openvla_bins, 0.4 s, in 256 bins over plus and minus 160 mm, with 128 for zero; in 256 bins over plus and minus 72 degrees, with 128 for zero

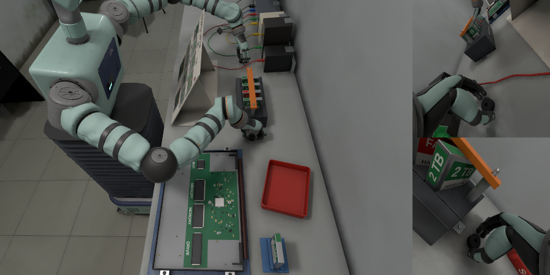R 174 -4 901, 9 58 81, 100 -3 -9, 33, tips 12 16 104, 20 63 105, 5 61 105. L 176 -385 1172, 9 58 81, -48 -69 54, 34, tips 13 -16 104, 21 -62 105, 6 -63 106. Base. Camera 743, -9 -58 -81

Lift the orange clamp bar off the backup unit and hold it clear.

110 103 76 128 128 128 255 128 111 128 128 143 128 128 145 128 123 118 64 127 120 117 121 128 128 128 128 128 128 128 128 128 128 128 128
